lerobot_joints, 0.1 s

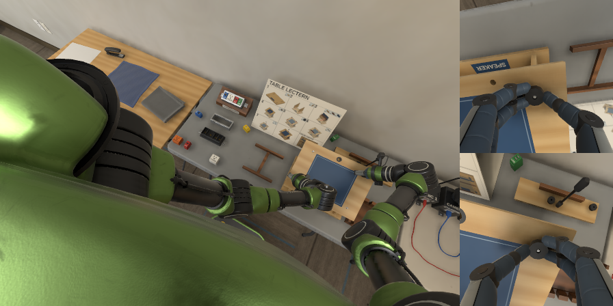R joints 22 24 62 34 -98 41, 625 -360 946, 34 -1 -94, 34 -93 13, 16, tips 0 -16 144, 12 16 145, -12 17 145. L joints -55 23 52 -43 -95 -38, 464 -121 888, 33 -1 -94, 22 97 7, 15, tips 0 17 143, 12 -17 145, -12 -16 145. Torso joints 810. Base. Camera 88 27 1792, 35 21 -91, 50 -87 0
{"right_j1.pos": 22.2, "right_j2.pos": 24.4, "right_j3.pos": 62.2, "right_j4.pos": 34.5, "right_j5.pos": -97.7, "right_j6.pos": 41.5, "right_grip.pos": 12, "right_thumb_x.pos": 0.0, "right_thumb_y.pos": -16.1, "right_thumb_z.pos": 143.6, "right_index_x.pos": 11.5, "right_index_y.pos": 16.3, "right_index_z.pos": 145.3, "right_middle_x.pos": -11.5, "right_middle_y.pos": 16.8, "right_middle_z.pos": 145.1, "left_j1.pos": -54.5, "left_j2.pos": 22.7, "left_j3.pos": 52.2, "left_j4.pos": -43.4, "left_j5.pos": -95.0, "left_j6.pos": -38.0, "left_grip.pos": 12, "left_thumb_x.pos": 0.0, "left_thumb_y.pos": 16.5, "left_thumb_z.pos": 143.4, "left_index_x.pos": 11.5, "left_index_y.pos": -16.6, "left_index_z.pos": 145.4, "left_middle_x.pos": -11.5, "left_middle_y.pos": -15.6, "left_middle_z.pos": 145.2, "t1.pos": 809.6, "forward.pos": 0.0, "left.pos": 0.0, "turn_left.pos": 0.0}

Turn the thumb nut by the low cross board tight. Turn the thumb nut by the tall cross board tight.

{"right_j1.pos": 24.6, "right_j2.pos": 18.1, "right_j3.pos": 69.2, "right_j4.pos": 48.4, "right_j5.pos": -80.6, "right_j6.pos": 68.3, "right_grip.pos": 1, "right_thumb_x.pos": 0.0, "right_thumb_y.pos": 11.6, "right_thumb_z.pos": 128.7, "right_index_x.pos": 11.5, "right_index_y.pos": -4.2, "right_index_z.pos": 136.3, "right_middle_x.pos": -11.5, "right_middle_y.pos": -3.5, "right_middle_z.pos": 136.2, "left_j1.pos": -56.9, "left_j2.pos": 15.8, "left_j3.pos": 60.0, "left_j4.pos": -58.2, "left_j5.pos": -78.9, "left_j6.pos": -65.2, "left_grip.pos": 1, "left_thumb_x.pos": 0.0, "left_thumb_y.pos": -8.6, "left_thumb_z.pos": 130.1, "left_index_x.pos": 11.5, "left_index_y.pos": 5.5, "left_index_z.pos": 135.7, "left_middle_x.pos": -11.5, "left_middle_y.pos": 4.6, "left_middle_z.pos": 136.4, "t1.pos": 809.6, "forward.pos": -0.1, "left.pos": -0.1, "turn_left.pos": 0.0}
